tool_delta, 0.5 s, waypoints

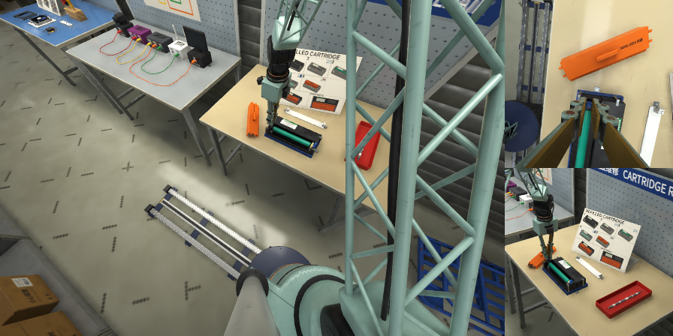R 101 655 649, 0 100 0, 53 0 85, 12. Camera 759, 0 88 48, 100 0 0

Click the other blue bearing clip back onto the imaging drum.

R500500509500500500488
